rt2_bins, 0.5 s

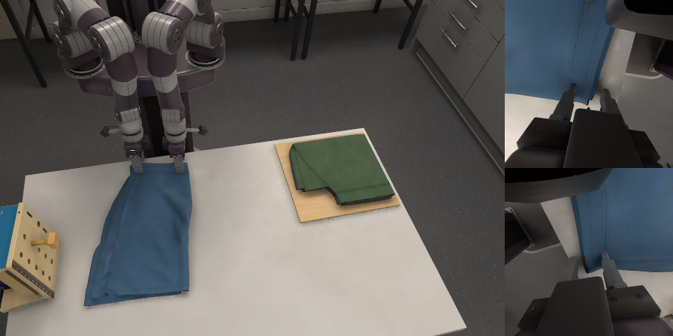R 274 -70 18, 14 -2 -99, 99 -7 14, 45. L 290 67 16, 13 -1 -99, -99 8 -13, 47. Base. Camera 1155 111 1139, -58 14 -80, 17 98 5

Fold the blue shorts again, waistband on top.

0 132 127 128 128 120 128 176 132 128 128 126 110 128 172 128 128 128
